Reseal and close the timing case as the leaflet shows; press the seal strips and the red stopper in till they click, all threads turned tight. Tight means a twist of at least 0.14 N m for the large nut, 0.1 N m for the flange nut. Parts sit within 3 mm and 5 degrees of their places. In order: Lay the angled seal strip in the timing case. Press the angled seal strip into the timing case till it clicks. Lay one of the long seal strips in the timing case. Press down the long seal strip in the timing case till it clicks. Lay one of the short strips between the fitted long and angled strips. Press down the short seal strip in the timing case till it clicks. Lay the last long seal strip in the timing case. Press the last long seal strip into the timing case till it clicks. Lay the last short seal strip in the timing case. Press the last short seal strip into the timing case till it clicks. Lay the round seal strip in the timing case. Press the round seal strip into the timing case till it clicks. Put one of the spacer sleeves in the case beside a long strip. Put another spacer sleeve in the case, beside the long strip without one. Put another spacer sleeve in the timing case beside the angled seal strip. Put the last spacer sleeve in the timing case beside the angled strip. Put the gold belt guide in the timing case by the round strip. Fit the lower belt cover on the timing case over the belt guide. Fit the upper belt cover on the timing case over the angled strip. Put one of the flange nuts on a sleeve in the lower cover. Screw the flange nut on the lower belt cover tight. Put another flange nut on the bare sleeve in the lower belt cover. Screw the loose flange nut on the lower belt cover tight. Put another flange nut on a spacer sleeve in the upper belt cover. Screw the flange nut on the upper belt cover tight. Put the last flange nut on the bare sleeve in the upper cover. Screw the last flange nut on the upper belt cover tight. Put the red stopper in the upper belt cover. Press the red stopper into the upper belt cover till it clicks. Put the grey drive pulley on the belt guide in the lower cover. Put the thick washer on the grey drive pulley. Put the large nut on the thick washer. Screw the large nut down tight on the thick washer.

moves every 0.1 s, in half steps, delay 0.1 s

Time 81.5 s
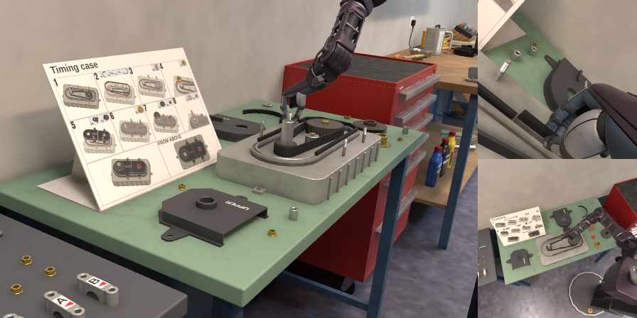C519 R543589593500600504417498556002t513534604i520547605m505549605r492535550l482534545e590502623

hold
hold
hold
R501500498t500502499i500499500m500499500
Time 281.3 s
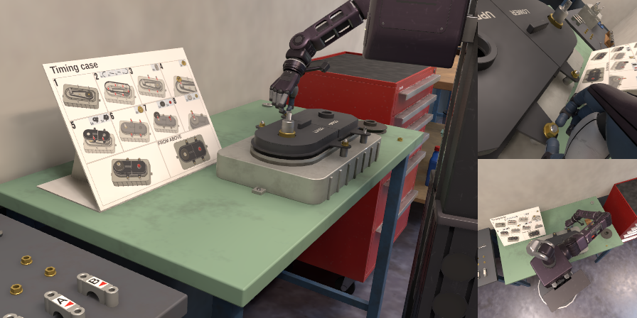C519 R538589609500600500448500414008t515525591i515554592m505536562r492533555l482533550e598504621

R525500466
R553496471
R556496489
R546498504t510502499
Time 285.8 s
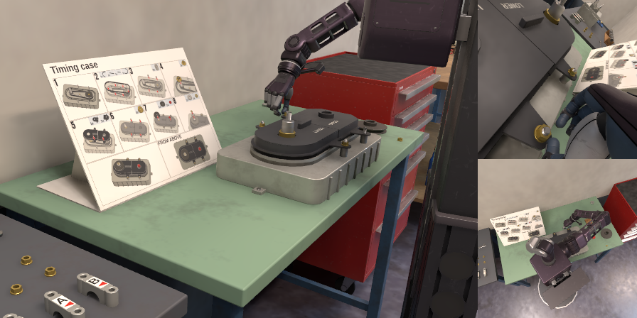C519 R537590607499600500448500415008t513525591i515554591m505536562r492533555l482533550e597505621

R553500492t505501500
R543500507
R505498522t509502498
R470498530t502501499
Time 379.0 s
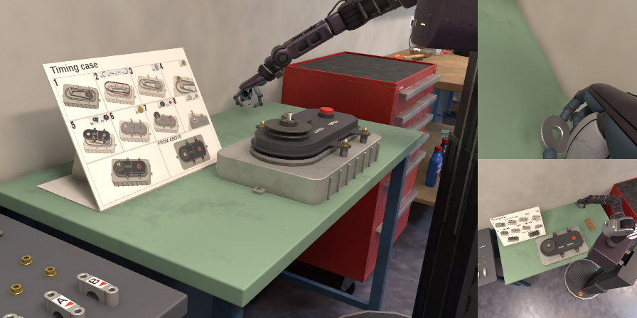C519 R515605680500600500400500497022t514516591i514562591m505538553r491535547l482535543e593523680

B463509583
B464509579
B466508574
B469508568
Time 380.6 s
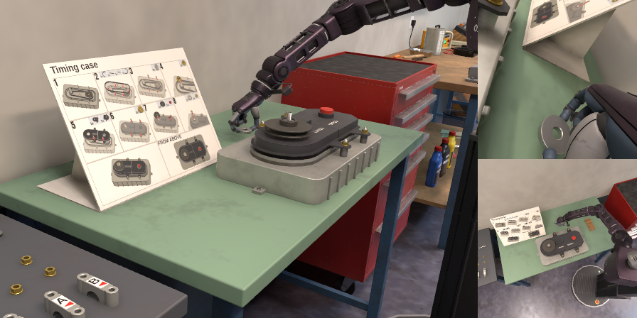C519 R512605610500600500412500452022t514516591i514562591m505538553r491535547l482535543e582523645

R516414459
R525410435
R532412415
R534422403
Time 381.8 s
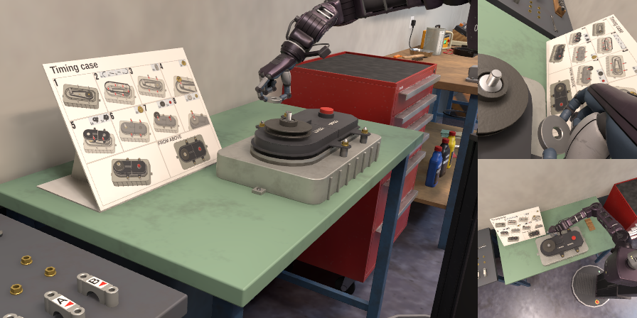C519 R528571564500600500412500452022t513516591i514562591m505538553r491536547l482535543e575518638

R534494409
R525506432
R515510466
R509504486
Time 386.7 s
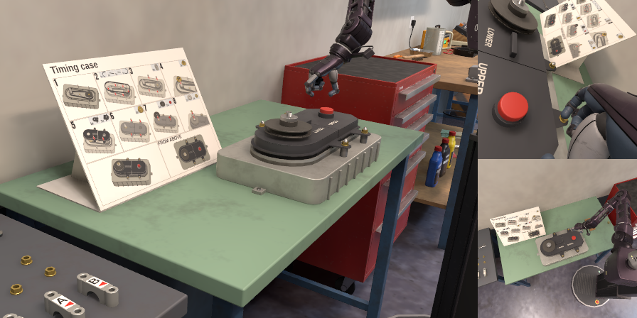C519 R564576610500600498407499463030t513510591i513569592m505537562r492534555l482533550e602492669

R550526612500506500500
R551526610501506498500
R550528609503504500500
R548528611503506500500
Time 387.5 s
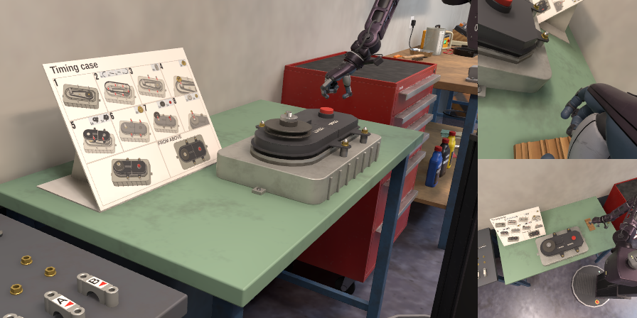C519 R582587653500600499405499470030t513510591i513569592m505537562r492534555l482533550e629483677

R551534608503506500500
R549536606503506500500
R549540603500504500500
R546542601500504500500
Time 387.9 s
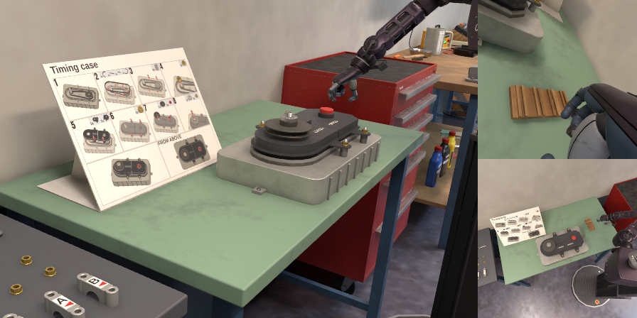C519 R592593674500600500404500473030t513510591i513569592m505537562r492534555l482533550e658500677

R543546598500506500500
R541550594
R532550574503504500500
R522544549
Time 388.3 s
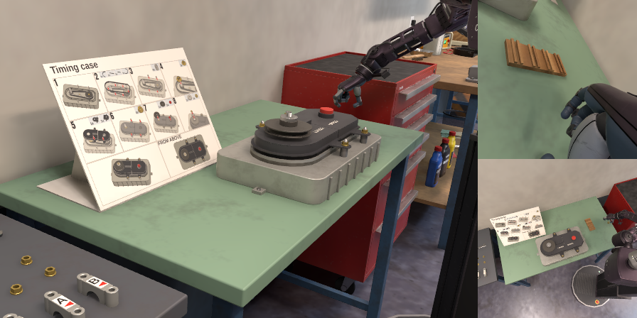C519 R600603692499600499403499476030t513510591i513569592m505537562r492534555l482533550e667518670

R511528525501502498500
R504510508501502498500
hold
hold
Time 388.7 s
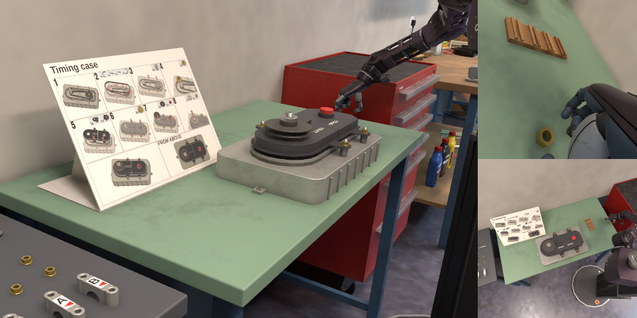C519 R602607697500600499403500477030t513510591i513569592m505537562r492534555l482533550e664525669

hold
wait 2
R497498495
hold
hold
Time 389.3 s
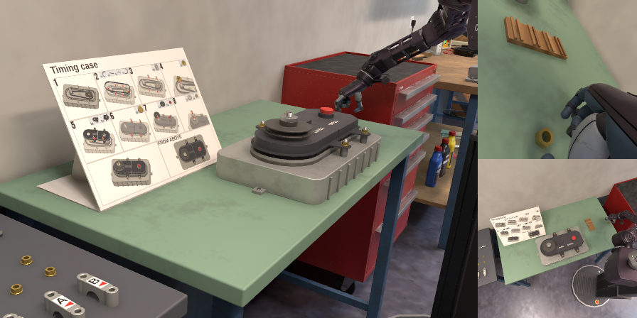C519 R602607697500600500403500477030t513510591i513569592m505537562r492534555l482533550e664525669

hold
R500512497500498500500
R501524496
R499530494500498500500
R499522494
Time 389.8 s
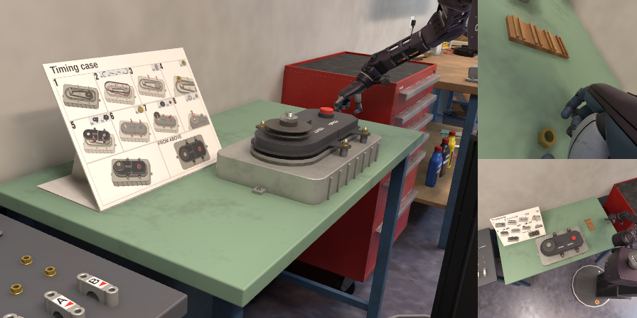C519 R602609697500600500403500477030t513510591i513569592m505537562r492534555l482533550e663527668

R500512497
R500504497
hold
hold
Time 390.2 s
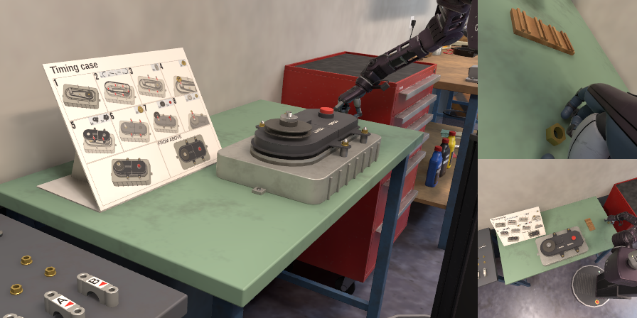C519 R602613697500600500403500476030t513510591i513569592m505537562r492534555l482533550e662529667

R500500497t500504500i500495500
Rt500505500
Rt500505500i500495500
Rt501504500i501495500
Ri501495500
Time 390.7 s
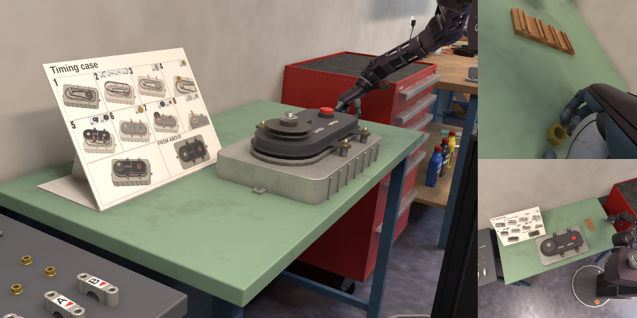C519 R602613697500600500403500476024t513514591i513564592m505537562r492534555l482533550e662529667

R500500497i501495500
Rt500501500i500495500
Rt500502500i500495500
Rt500504500i500495500
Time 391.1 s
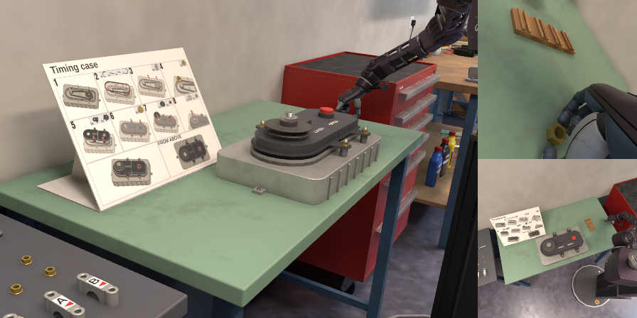C519 R602613697500600500403500476018t514517591i514558591m505537562r492534555l482533550e662529667

Rt501504500i501495500
Rt501504500i501495500
Rt500504500i500495500
Ri500495500
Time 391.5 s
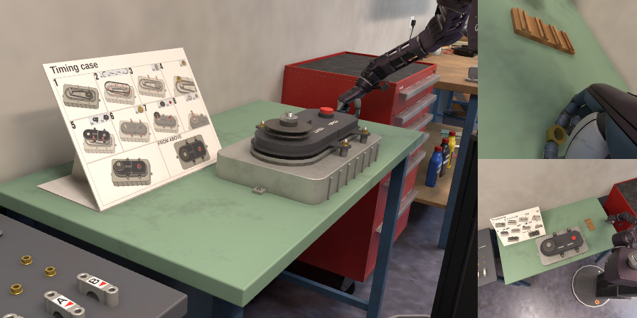C519 R602613697500600500403500476011t515521591i515552592m505537562r492534555l482533550e662529667

Rt500501499i500499499
Rt500503498i501496498m500500499r500500498l500500499
Rt500506497i501494497m500500497l501500498
Ri501494497r500500497
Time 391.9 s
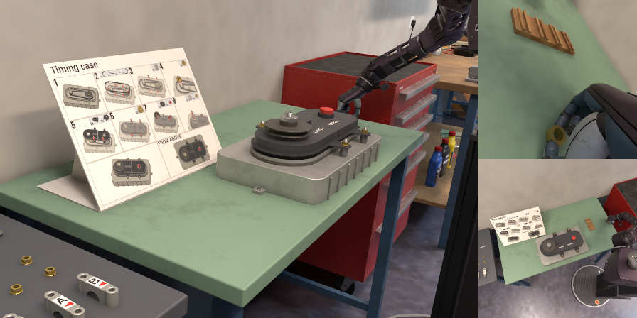C519 R602613697500600500403500476009t514523591i515551592m505537562r492534555l482533550e662529667

Rt500506498i501492497m500500497l501501498
Rm500500497r500500498l501500498
R495490491500498500500r500500498l500500498
R489472475500494500500m500500497r500500498l500500498
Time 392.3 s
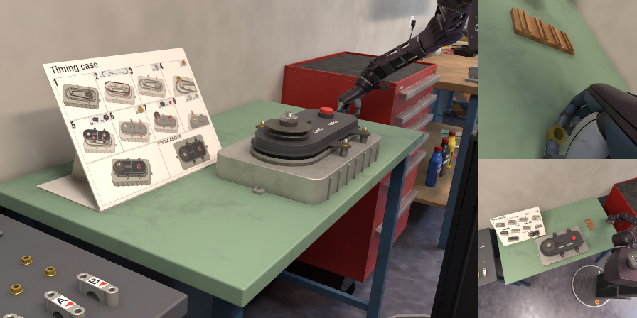C519 R602613697500600500403500476008t514524591i515551592m505537558r492534552l483533547e662529667

R479454454501490498500e518460513
R467446423501484498500i502492496m500500498r500500498l500500498e517448517
R457448402500480500500e503442521
R452452389499478502500m500501498r500501498l500501498
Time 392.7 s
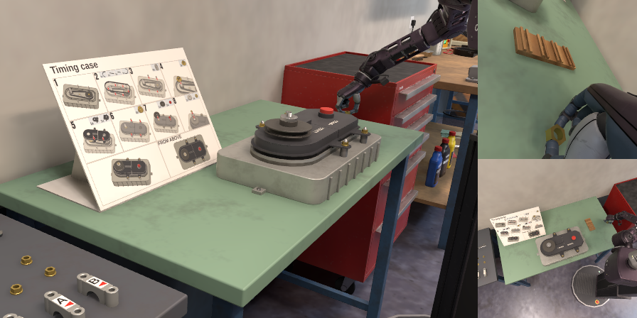C519 R599606690501600500404501471008t514524591i515551592m505537555r492534550l482533545e665523669

R450456391499478502500
R449458390500478500500
R450460388500478500500
R450460388500478500500t501506497r500501499l500501500
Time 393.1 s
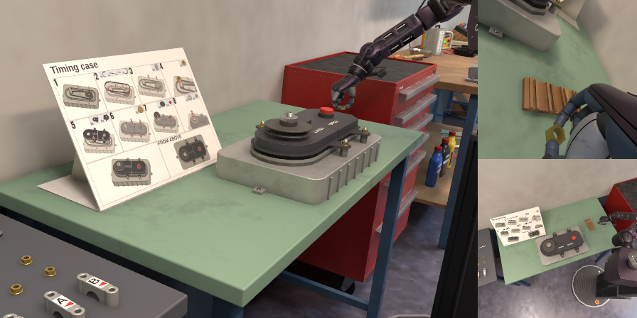C519 R590598670500600501410500457008t514524591i516551592m505538553r492534548l482534543e659510675

R452460392499480502500
R454462396499480502500
R456466396500480500500
R456468393500480500500e358440473
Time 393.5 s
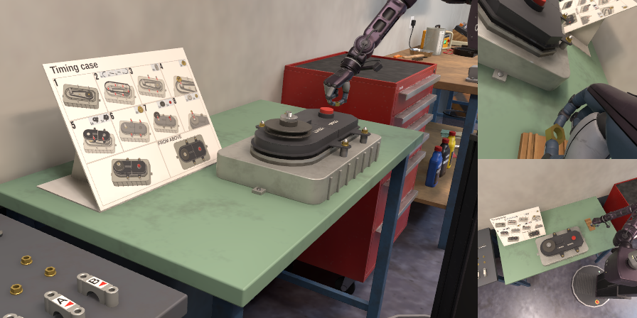C519 R581590650499600500416500446008t515524591i516551592m505538553r492535547l482535543e636493679

R456470390498480499500
R454468389500480500500
R454466389500480500500
R453466385500480500500e426500464
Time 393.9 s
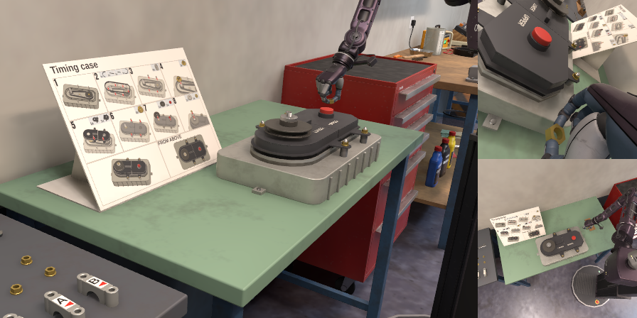C519 R572584631500600500424500435008t515524591i516551592m505538553r492535547l482535543e612484673

R448466387500478500500e439508470
R450466385499478502500e446520474
R450468391499480502500e455536479
R453472393499482502500e472572490
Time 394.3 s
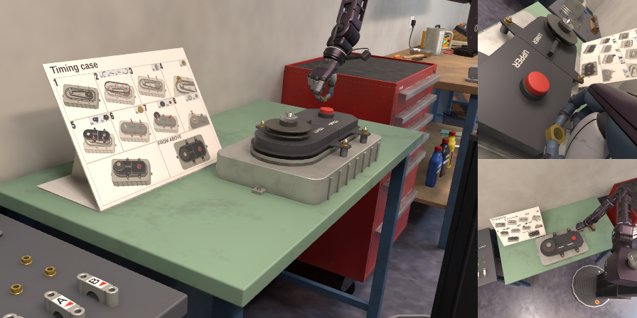C519 R564579610500600501434500425008t515524591i516551592m505538553r492535547l482535543e599485667

R454474405499484502500e512642507
R457474407499482502500e527694496
R458470400497478500500e504688461
R456472388500476500500e465648424
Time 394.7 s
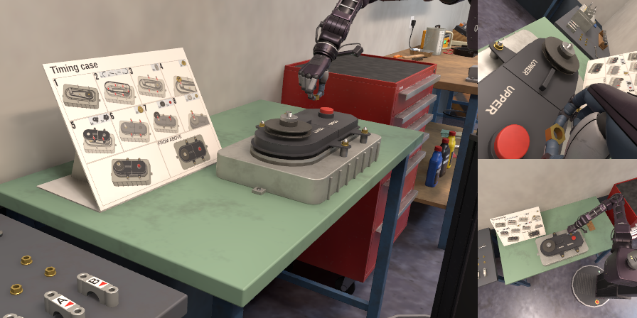C519 R555574592500600500441500419008t515524591i516551592m505538553r492535547l482535543e599507666

R452474382500478500500
R450476382500478500500
R450478385499478502500
R451480387500478503500
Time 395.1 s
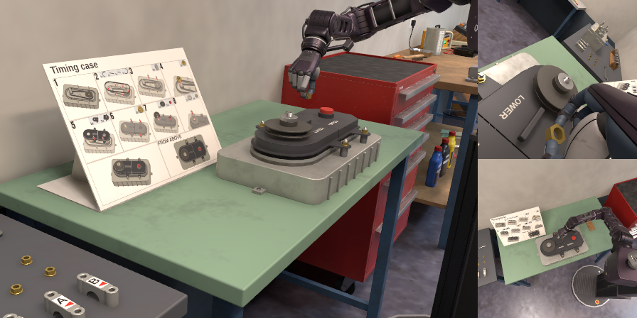C519 R547569571501600500454500411008t515524591i516551592m505538553r492535547l482535543e590531649

R453486388500480503500
R458496397499482502500
R467510421499486502500
R480516449499490502500
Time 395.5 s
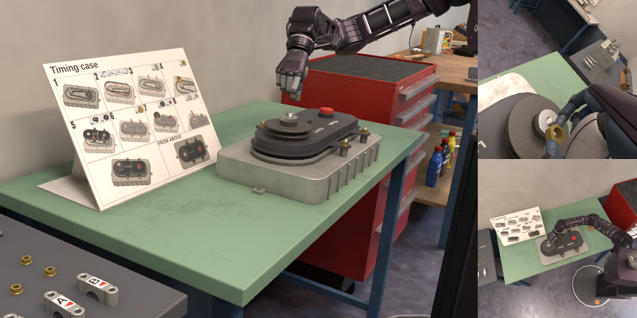C519 R538567551500600500467500406008t515524591i516551592m505538553r492535547l482535543e579537627

R492512478
R499504494
R503500500500500500500
Rt501505498i501491495r499501500
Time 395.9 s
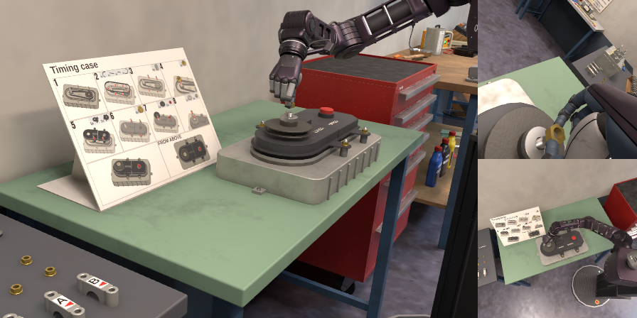C519 R535569544500600499472499404008t515524591i516551592m505538553r492535547l482535543e577538620

hold
hold
hold
hold
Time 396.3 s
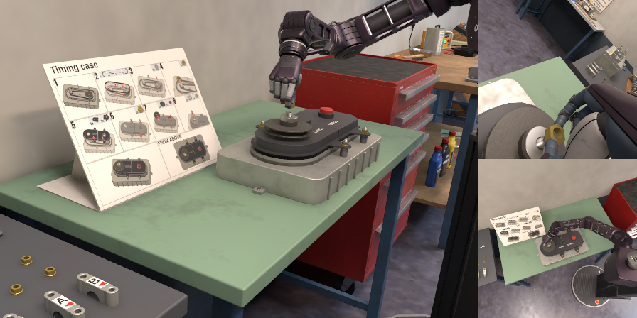C519 R535569544500600500472500404008t516524591i516551592m505538553r491536547l482535543e577538620

R504498501
hold
R504498501
hold
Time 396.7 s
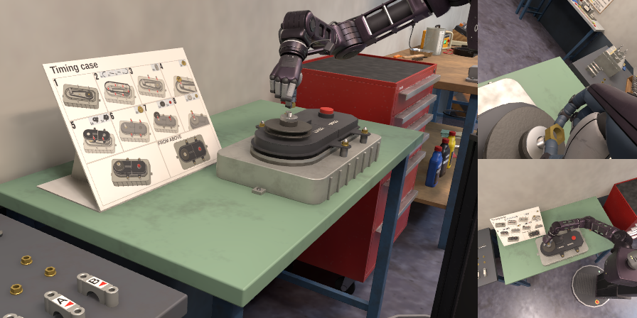C519 R535569544500600500472500404008t516524591i516551592m505538553r491536547l482535543e577538620

hold
R503500500
R501504498499500502500
R500506500497502503500
R500510500496502505500
R502510501
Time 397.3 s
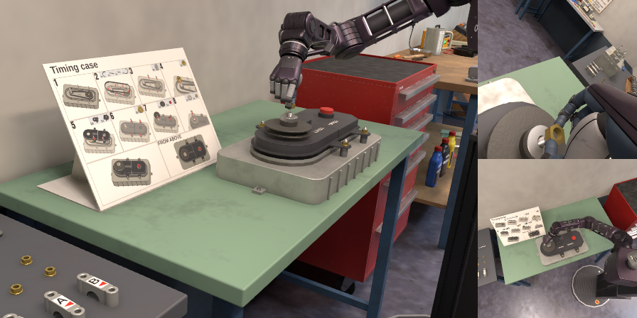C519 R535570544500600499471499404008t516524591i516551592m505538553r491536547l482535543e578538620

R503512500
R503512500
R503512497
R501512498
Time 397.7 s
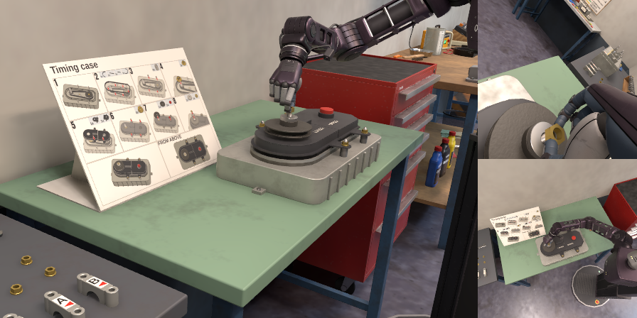C519 R535572545498600498471497404008t516524591i516551592m505538553r491536547l482535543e579539621

hold
hold
R503498500
hold
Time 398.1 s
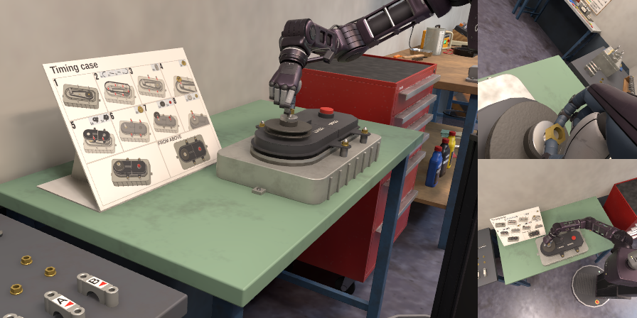C519 R534573544498600497471497404008t516524591i516551592m505538553r491536547l482535543e579540621

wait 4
Rt499503499i500496498
Rt500500499i500499500
Rt500498500i500502500
Rt500496500i500503500
hold
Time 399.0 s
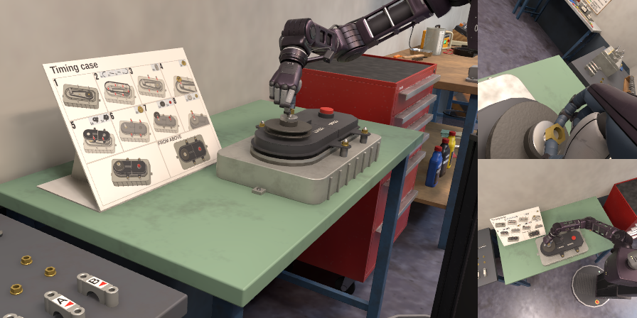C519 R535573545498600498471497404010t516523591i516552592m505538553r491536547l482535543e579540621

Rt500499500
R492498501503500500500t500502500i500503500m500499503r500498502l500499502
R472496505504500498500t499502500i499502500m500500505r500498503l501498503
R472496500505500497500m500500505r500499506l501498505
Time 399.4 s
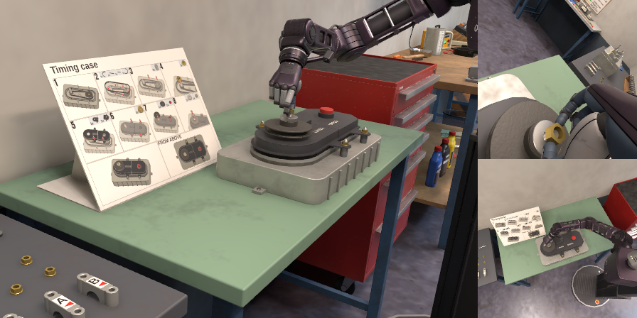C519 R534573545498600498471498404013t516521591i515555592m505537554r491535548l482535544e579539621

R494498485m500500505
R528500476m500499504r500500503l500500503
R555498481m500499503r500500502
R561500496t502501499m500500502l500500501
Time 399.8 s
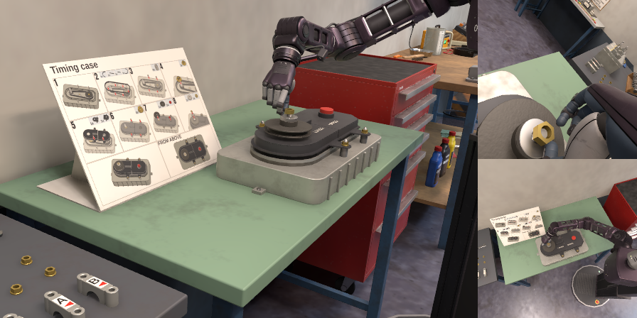C519 R532573543500600501471500404013t513521591i515556592m505537560r491534553l482533549e577538618

R551500511
R513498522t504502498
R474500528t501501500r500500501
R449502520
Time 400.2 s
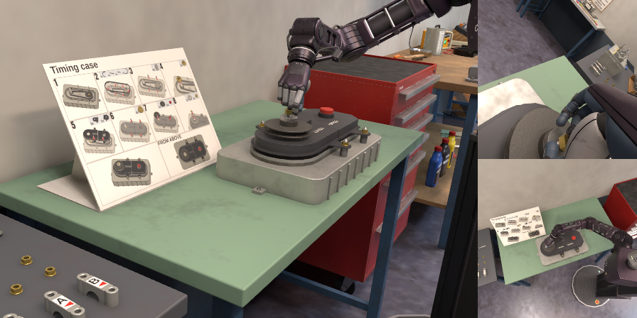C519 R540573545500600500471500404012t515522590i515556592m505537562r491534555l482533550e580540622

R443500502t499500500i500500499
R459500487t499500500
R495500472i500498499
R531498469
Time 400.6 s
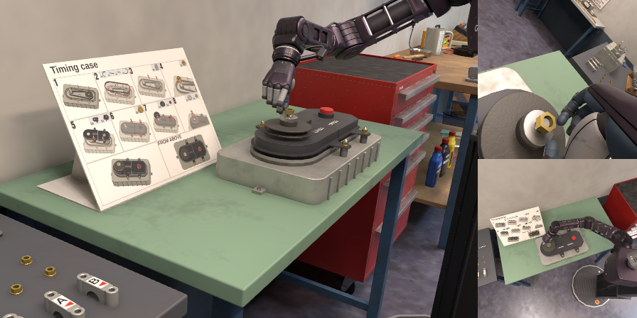C519 R530573546500600500471500404012t515523590i515557591m505537562r491534555l482533550e577538619

R558498478
R561498496
R551500511t507502499
R513498522
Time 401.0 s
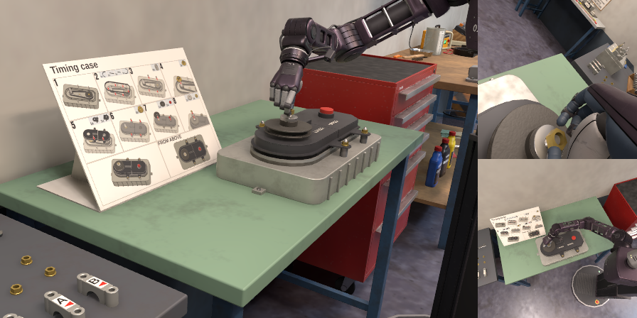C519 R537573543500600500471500404013t512521591i515556591m505537562r491534555l482533550e579540620

R474500528t501501500
R449502520
R442500501t499500500
R459502487
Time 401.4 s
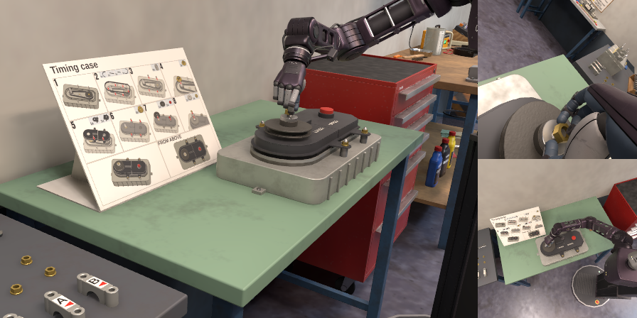C519 R536573546500600500471500404013t515523591i515560592m505537562r491534555l482533550e579539622

R495500472
R531498469
R556496479
R561498496
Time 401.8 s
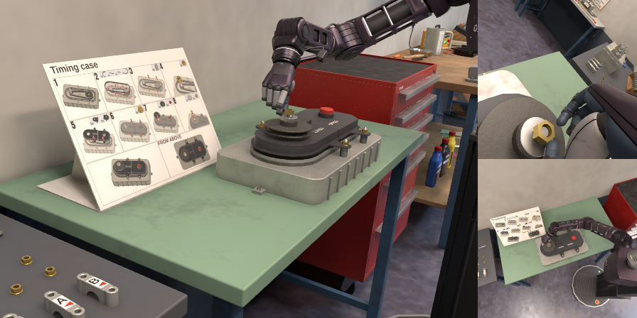C519 R532573544500600501471500404012t512522591i514556591m505537562r491534555l482533550e577539618

R552500512t507501499
R516498521t505502499
R474500528t502501500
R448502519t499500500
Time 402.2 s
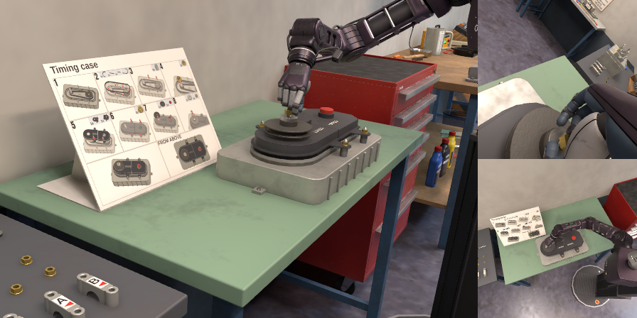C519 R540573545500600500471500404012t515522590i514556591m505537562r491534555l482533550e580540623

R442500501t499500500
R457502485
R493500471
R531498469
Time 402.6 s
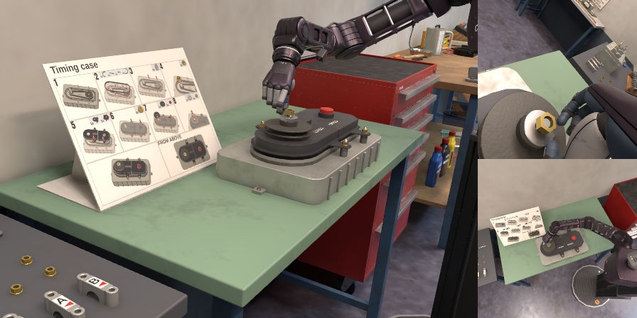C519 R530574546500600500471500404011t514523590i514556592m505537562r491534555l482533550e577538619

R558496481
R562498497t502500500
R552500512t508501499
R515498520
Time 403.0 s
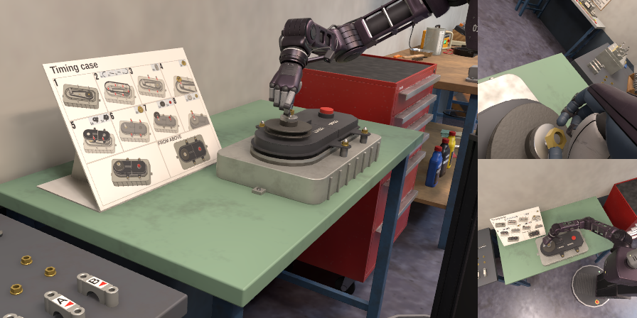C519 R537574544500600500471500404013t511521592i514556591m505537562r491534555l482533550e579540620

R473500527t501501499
R448502519t499500500
R443500502
R459500487
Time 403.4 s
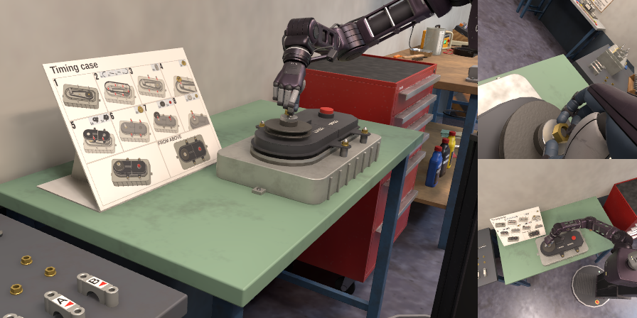C519 R536573546500600500471500404013t515523590i515559592m505537562r491534555l482533550e579539622

R495498472
R531498469
R558498478
R561500496
